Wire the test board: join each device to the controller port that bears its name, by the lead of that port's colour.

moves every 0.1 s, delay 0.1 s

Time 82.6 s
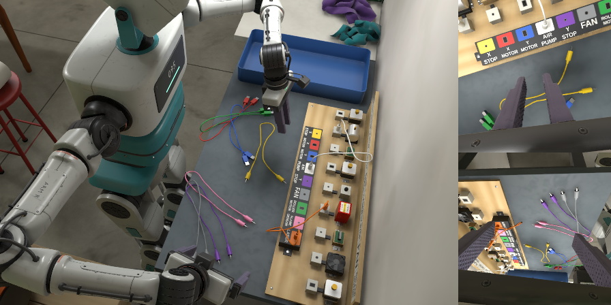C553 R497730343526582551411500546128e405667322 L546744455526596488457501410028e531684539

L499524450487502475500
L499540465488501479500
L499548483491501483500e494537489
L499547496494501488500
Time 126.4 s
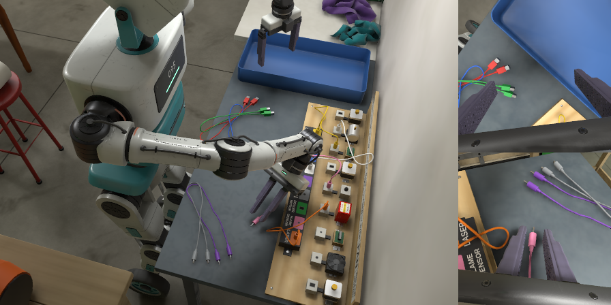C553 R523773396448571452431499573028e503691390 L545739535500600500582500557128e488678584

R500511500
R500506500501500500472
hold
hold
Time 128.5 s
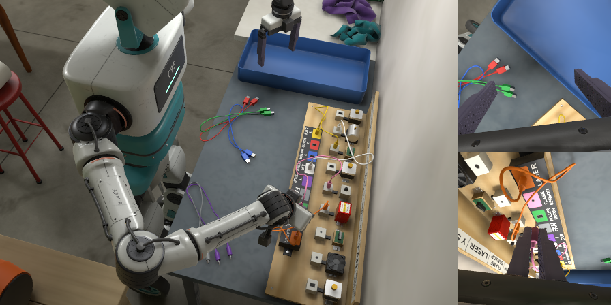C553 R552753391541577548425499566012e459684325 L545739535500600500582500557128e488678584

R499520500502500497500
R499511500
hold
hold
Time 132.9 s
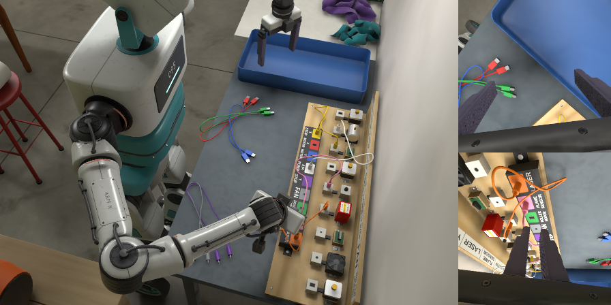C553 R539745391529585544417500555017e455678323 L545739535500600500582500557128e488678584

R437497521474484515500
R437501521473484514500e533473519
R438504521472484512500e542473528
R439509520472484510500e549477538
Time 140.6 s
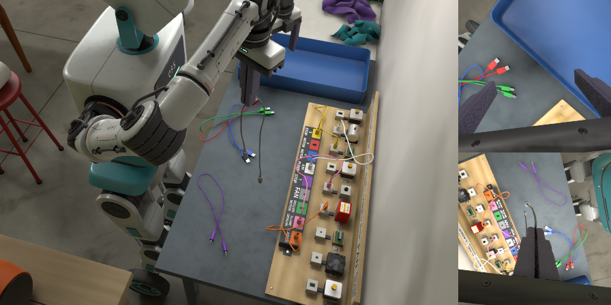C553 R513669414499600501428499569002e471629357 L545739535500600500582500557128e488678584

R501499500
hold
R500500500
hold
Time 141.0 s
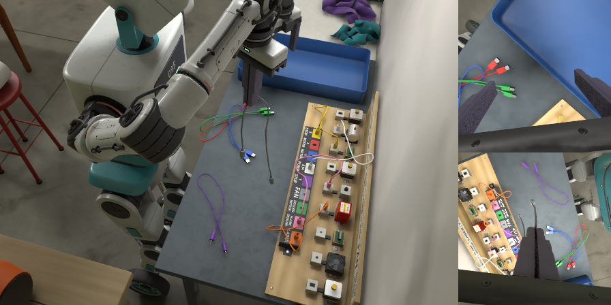C553 R514669413500600500428499569002e471628358 L545739535500600500582500557128e488678584

hold
hold
hold
hold
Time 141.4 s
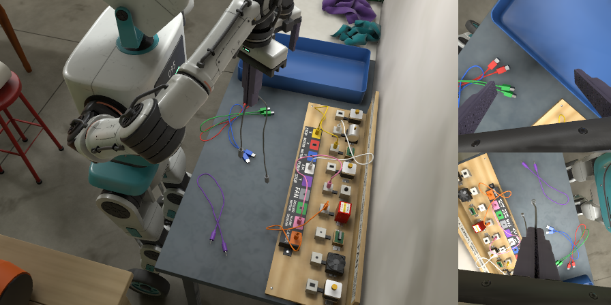C553 R514669413500600501428499569002e471628358 L545739535500600500582500557128e488678584

hold
hold
hold
hold
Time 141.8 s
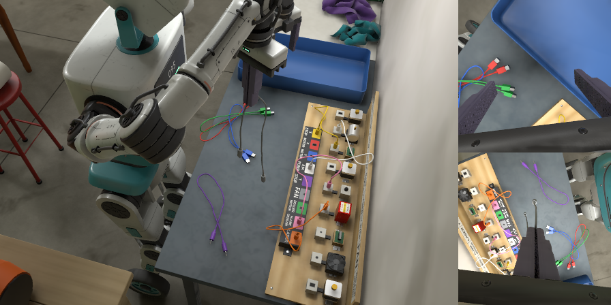C553 R514669413500600501428499569002e471628358 L545739535500600500582500557128e488678584

hold
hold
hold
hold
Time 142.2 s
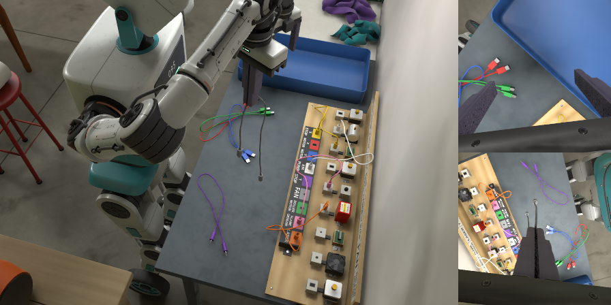C553 R514669413500600501428499569002e471628358 L545739535500600500582500557128e488678584

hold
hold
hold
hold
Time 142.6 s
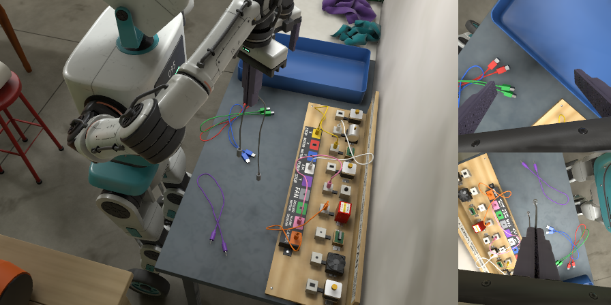C553 R514669413500600501428499569002e471628358 L545739535500600500582500557128e488678584

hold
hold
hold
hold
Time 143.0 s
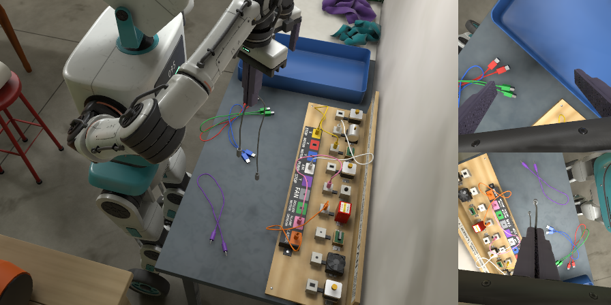C553 R514669413500600501428499569002e471628358 L545739535500600500582500557128e488678584

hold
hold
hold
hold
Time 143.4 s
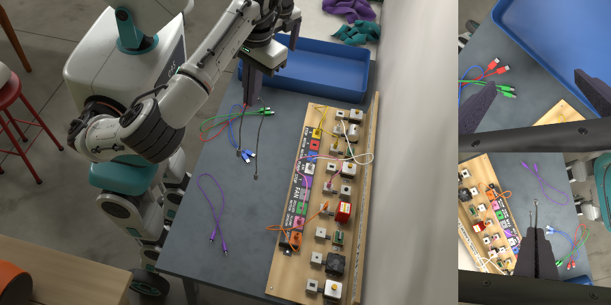C553 R514669413500600501428499569002e471628358 L545739535500600500582500557128e488678584

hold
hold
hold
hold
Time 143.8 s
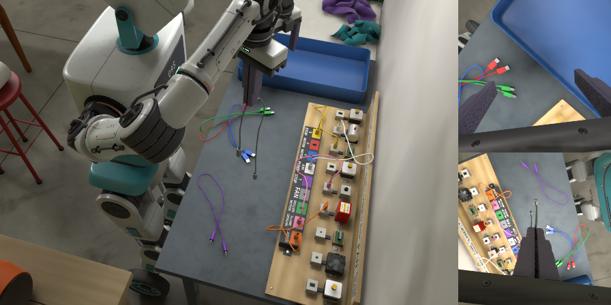C553 R514669413500600501428499569002e471628358 L545739535500600500582500557128e488678584

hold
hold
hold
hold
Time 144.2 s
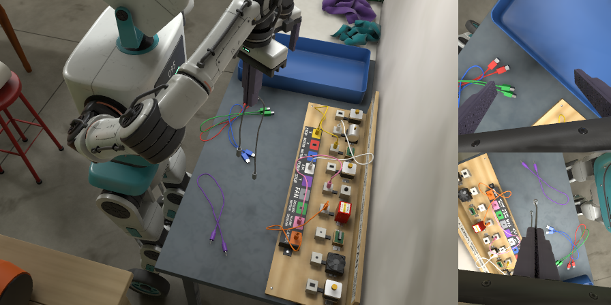C553 R514669413500600501428499569002e471628358 L545739535500600500582500557128e488678584

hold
R501506495
R502515488
R503527478
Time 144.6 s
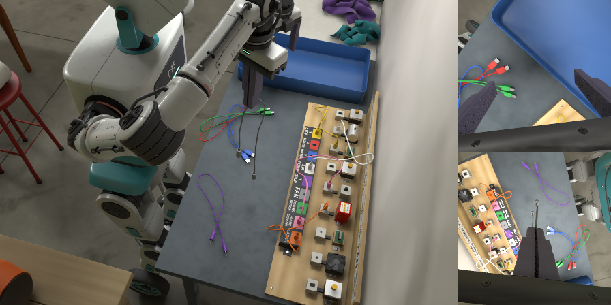C553 R514671412500600501428499569002e471628357 L545739535500600500582500557128e488678584

R504539471
R506551477500502499500e495522474
R509557491501504497500e499521481
R511556513502507495500e508517494
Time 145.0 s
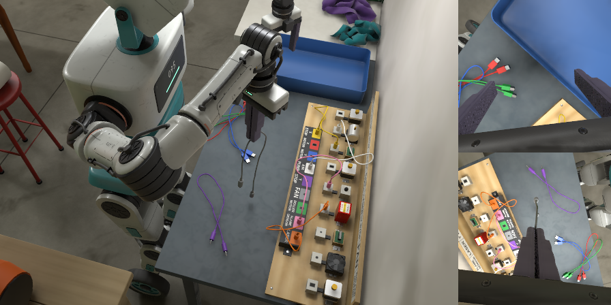C553 R517693402501600501430500571002e469640344 L545739535500600500582500557128e488678584

R512553532503510494500e516512506
R512551541503512493500e522509514
R512550542504512493500e524508518
R512549542504512493500
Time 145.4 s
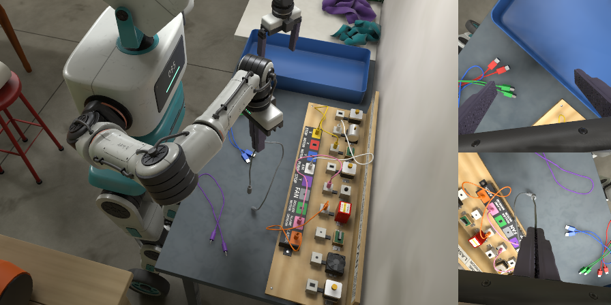C553 R522714416510599503441503581002e476643348 L545739535500600500582500557128e488678584

R512549543504512492500
R512549543504512492500
R512549542504512492500
R513549542504512492500e527518542
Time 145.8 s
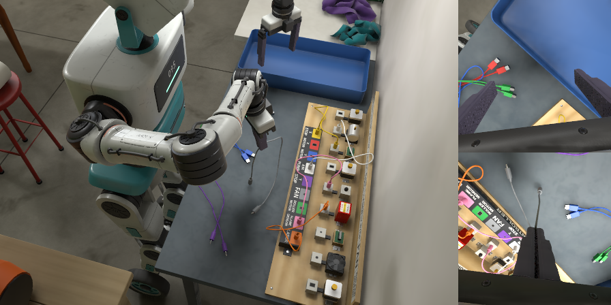C553 R528739437523597506460504591002e492650364 L545739535500600500582500557128e488678584

R513549542504512492500e525521546
R513549542504512492500e523527548
R513548542504512492500e519533548
R512545539504511493500e513534546
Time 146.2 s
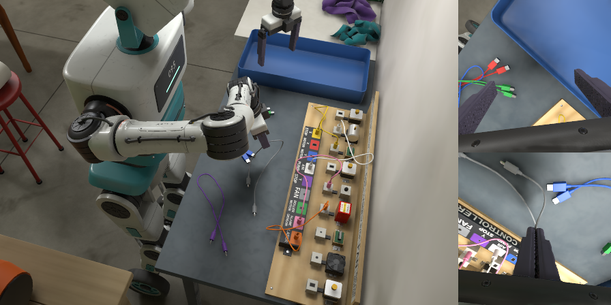C553 R533762455534594506477503597002e502662386 L545739535500600501582499557128e488678584

R511540534503510494500e509541537
R509528525503507495500e505539522
R506517515502505496500e502531510
R504508506e500517504
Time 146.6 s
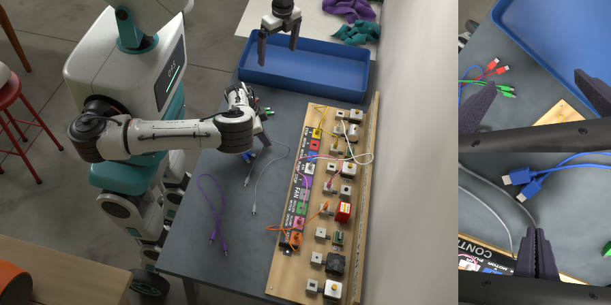C553 R536775466541591505489500599002e504678397 L545739535500600500582500557128e488678584

Re500505501
hold
hold
R500500500500500500540
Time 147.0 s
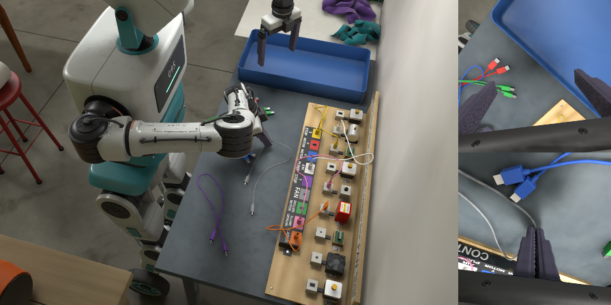C553 R537776467542591505489500599002e504680397 L545739535500600500582500557128e488678584

R500500500500500500540
R500500500500500500540
R500500500500500500540
R500500500500500500540
R500500500500500500527
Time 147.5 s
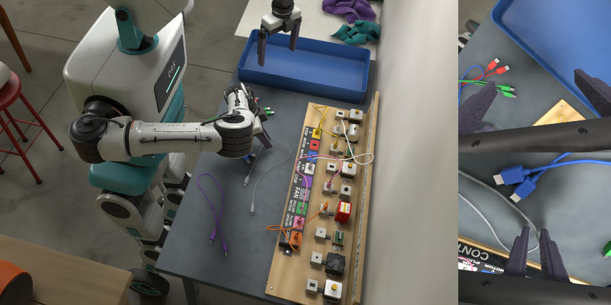C553 R537776467542591505489500599039e504680397 L545739535500600500582500557128e488678584

hold
hold
hold
hold
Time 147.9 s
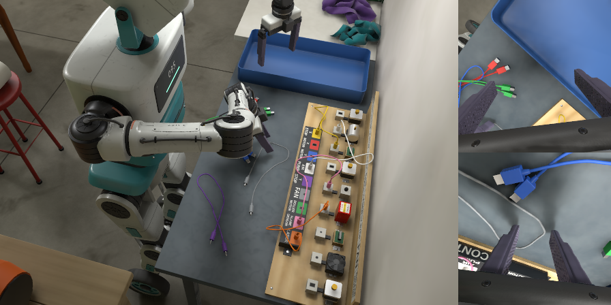C553 R537776467542591505489500599055e504680397 L545739535500600500582500557128e488678584

R500498500
R498492500
R496482499
R493467493500496503500
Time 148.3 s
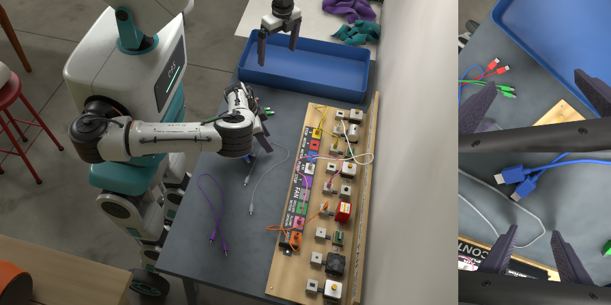C553 R536774467542591505489500599055e504679397 L545739535500600500582500557128e488678584

R491455484498492508500
R490453471496485514500
R490457460494477520473
R490465452490472524500
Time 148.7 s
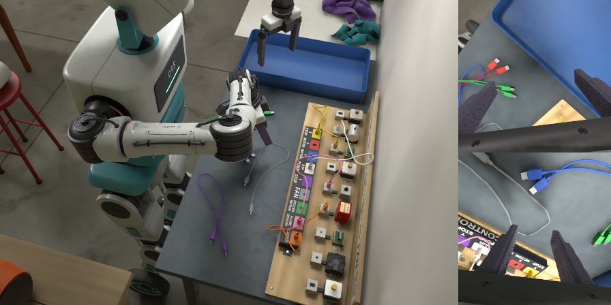C553 R532756460530595507476501597055e503668385 L545739535500600500582500557128e488678584

R489474447487470525500
R487486444484468525500
R487495442480467524500e503501510
R487500440476467521500e504498517
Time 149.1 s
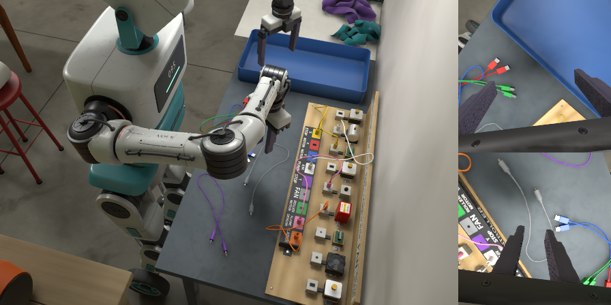C553 R528745437494600494436501576028e500665374 L545739535500600500582500557128e488678584

R487503440474467517500e504498518
R489518447474469513500
R492534457475472510500
R496546475479477507500
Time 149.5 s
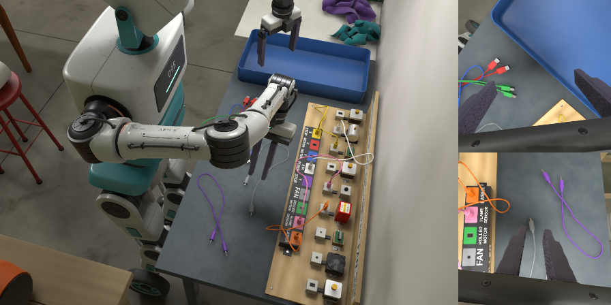C553 R522750410483583448405500531028e503668384 L545739535500600500582500557128e488678584

R499549492484483503500
R500538500491491501500e503526526
R500524501498497500500e501513513
R500512500e500506503
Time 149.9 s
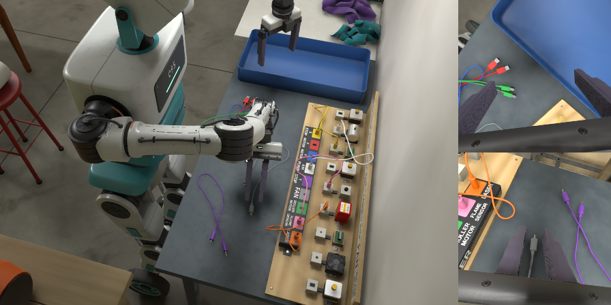C553 R521767406491570430401499511028e504679394 L545739535500600500582500557128e488678584

hold
hold
hold
R497508499500501499500
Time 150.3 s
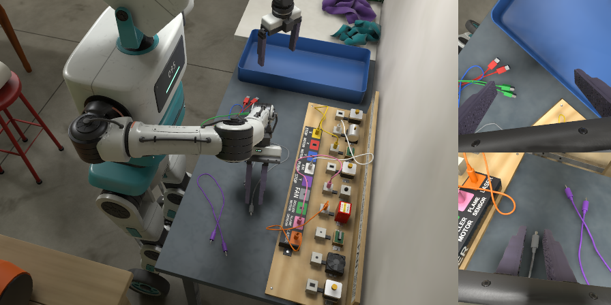C553 R521770406492571430401499511028e504680395 L545739535500600500582500557128e488678584

R495516498500502499500
R497518499
R499516500500501500490
R499511500
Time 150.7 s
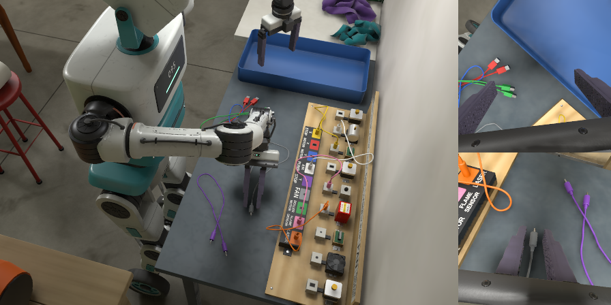C553 R520775405491571430401500513028e504684395 L545739535500600500582500557128e488678584

R500506500500500500472
hold
hold
hold
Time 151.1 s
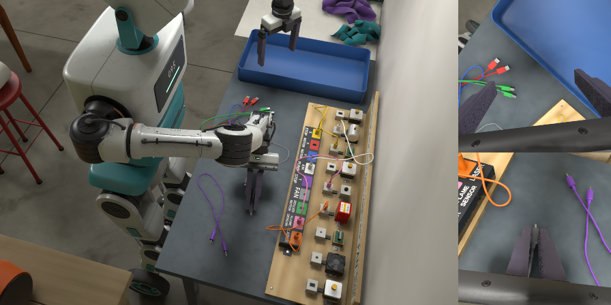C553 R520778405491570430401500513012e504687396 L545739535500600500582500557128e488678584

R500500500
R500493500501500500500
R500483500503502499500
R501467499509506498500
R502454498515510497500e496459459
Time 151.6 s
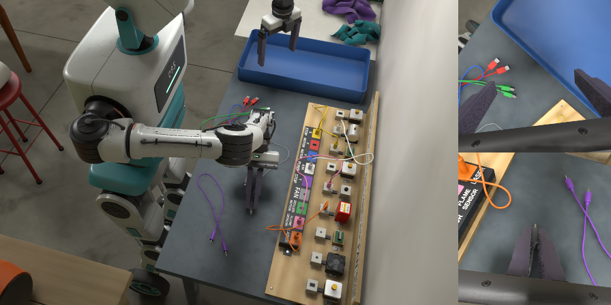C553 R520775405490572431401501514011e504684394 L545739535500600500582500557128e488678584

R505447495520514496500e487454444
R510447491524516494500
R522458480526518491500
R534473470526519489500
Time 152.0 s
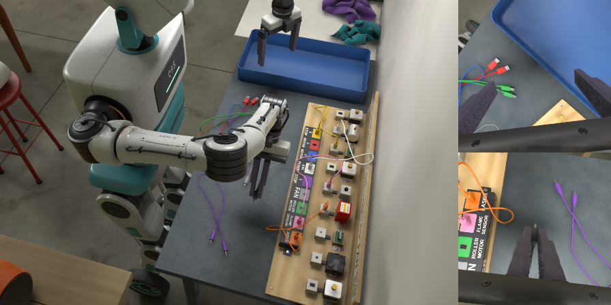C553 R522753403486590458406501533011e499665369 L545739535500600500582500557128e488678584

R540486464527520486500
R542493462527521482500e454511442
R542497460525521479500e450515449
R542498459524521477500e450522457
